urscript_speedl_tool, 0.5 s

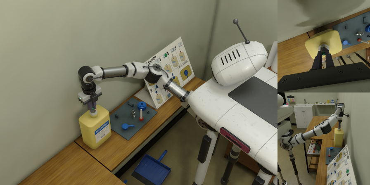R -246 1127 1071, 1 100 0, 74 -1 67, 12. Base. Camera 1377, 0 69 72, 100 1 0

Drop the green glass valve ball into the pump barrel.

speedl(in_tool([-0.001, 0.000, 0.020, 0.00, 0.00, 0.00]), a=5)
rq_move(203)
set_base([0.000, 0.000, 0.000])
